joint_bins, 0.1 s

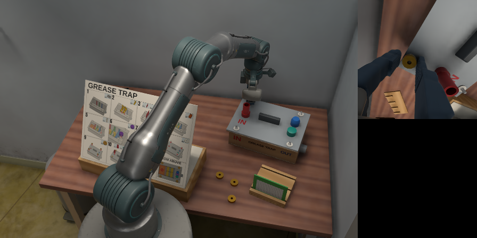R joints 50 50 72 0 57 -118, 468 -521 139, 1 0 -100, -93 37 -1, 35. Torso joints 248. Base. Camera -573 -78 1197, 69 -10 -72, -20 -98 -6

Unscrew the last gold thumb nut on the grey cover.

127 127 129 128 127 169 100 128 128 128 128
